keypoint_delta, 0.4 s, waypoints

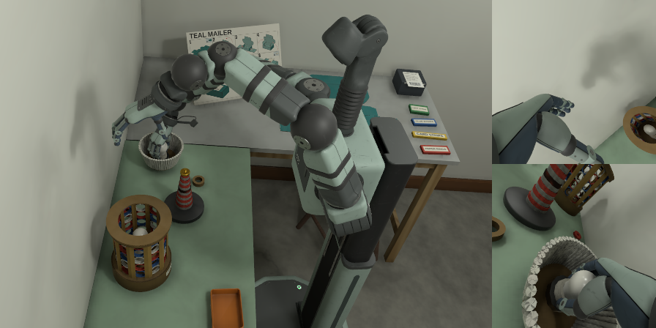R -167 1311 1338, -1 100 1, -55 1 -84, 31, tips 13 17 105, 18 62 105, 3 61 106, -10 55 102. L -144 751 815, 0 100 0, 99 0 11, 81, tips 13 10 103, 18 -89 104, 3 -89 105, -11 -90 102. Base. Camera 1368, 8 70 71, 99 -11 0

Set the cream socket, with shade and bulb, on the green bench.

R500504500491501487508501512t501525492i499485496m501490496r500500500 L500500500500500500500500500 B500500500
